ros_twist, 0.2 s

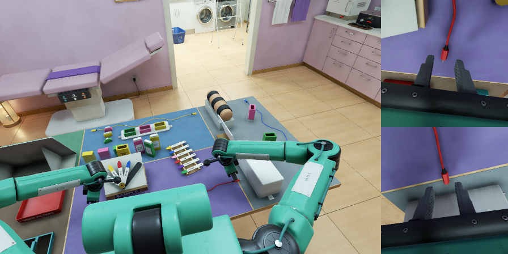R 519 -346 883, -1 -34 -94, 100 -2 -1, 35. L 529 319 880, 1 34 -94, -100 1 0, 35. Base. Camera -90 -41 1732, 76 -13 -63, -21 -98 -5

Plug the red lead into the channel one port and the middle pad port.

right_twist: {linear: {x: -0.001, y: 0.001, z: -0.011}, angular: {x: 0.00, y: 0.00, z: 0.00}}
right_gripper: {position: 0.035}
left_twist: {linear: {x: -0.001, y: 0.001, z: -0.005}, angular: {x: 0.02, y: 0.01, z: 0.01}}
left_gripper: {position: 0.035}
cmd_vel: {linear: {x: 0.000, y: 0.000}, angular: {z: 0.00}}
